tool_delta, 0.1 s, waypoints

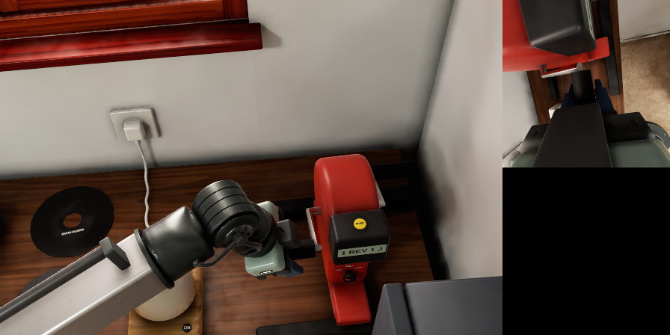R 5 782 443, 36 91 22, 9 21 -97, 33. Camera 972, -6 78 62, 100 7 0

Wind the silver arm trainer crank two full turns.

R518444457501500500496
